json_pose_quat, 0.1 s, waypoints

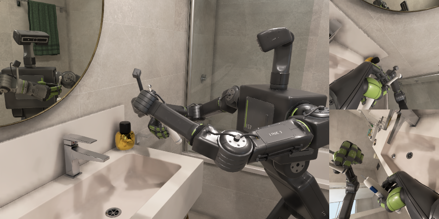R 398 -189 181, -40 91 7, 76 38 -53, 20, tips 15 29 124, 21 64 125, 5 64 125, -13 64 122, -28 61 110. L 468 -183 302, -74 -68 -3, -64 67 38, 5, tips 15 -36 124, 24 -56 125, 7 -57 125, -11 -42 56, -22 -42 51. Camera 733 794 509, -30 -92 -24, -95 31 2
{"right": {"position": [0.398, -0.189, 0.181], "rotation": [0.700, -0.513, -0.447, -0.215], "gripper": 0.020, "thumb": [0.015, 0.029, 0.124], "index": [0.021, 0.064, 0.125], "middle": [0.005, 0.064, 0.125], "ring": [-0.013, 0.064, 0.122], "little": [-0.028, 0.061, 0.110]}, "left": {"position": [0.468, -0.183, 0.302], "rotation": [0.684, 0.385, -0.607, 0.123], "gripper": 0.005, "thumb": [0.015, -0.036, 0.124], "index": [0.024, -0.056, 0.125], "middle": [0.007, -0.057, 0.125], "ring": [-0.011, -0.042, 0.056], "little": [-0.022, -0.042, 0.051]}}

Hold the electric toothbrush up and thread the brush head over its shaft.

{"right": {"position": [0.390, -0.182, 0.178], "rotation": [0.715, -0.489, -0.462, -0.190], "gripper": 0.006, "thumb": [0.015, 0.043, 0.120], "index": [0.021, 0.057, 0.123], "middle": [0.005, 0.059, 0.123], "ring": [-0.012, 0.063, 0.122]}, "left": {"position": [0.460, -0.183, 0.291], "rotation": [0.702, 0.378, -0.590, 0.128], "gripper": 0.000, "thumb": [0.016, -0.049, 0.119], "index": [0.022, -0.050, 0.123], "middle": [0.006, -0.050, 0.122], "ring": [-0.010, -0.042, 0.056], "little": [-0.021, -0.041, 0.052]}}
